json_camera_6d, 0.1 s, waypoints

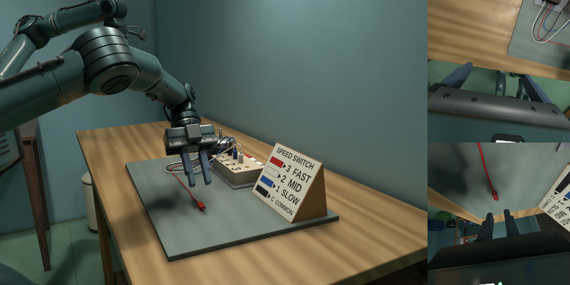R -30 80 747, 24 89 -38, 94 -11 33, 24. L -282 -185 1054, 3 96 27, 38 24 -90, 110. Base. Camera 354, -3 -96 -27
{"right": {"position": [-0.030, 0.080, 0.747], "rotation": [-0.254, 0.439, 0.862, 0.937, -0.108, 0.331], "gripper": 0.024}, "left": {"position": [-0.282, -0.185, 1.054], "rotation": [0.926, -0.124, 0.356, 0.376, 0.239, -0.895], "gripper": 0.110}, "base": [0.000, 0.000, 0.000]}

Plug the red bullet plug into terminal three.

{"right": {"position": [-0.030, 0.088, 0.749], "rotation": [-0.254, 0.437, 0.863, 0.938, -0.108, 0.330], "gripper": 0.024}, "left": {"position": [-0.282, -0.185, 1.054], "rotation": [0.926, -0.124, 0.356, 0.376, 0.239, -0.895], "gripper": 0.110}, "base": [0.000, 0.000, 0.000]}
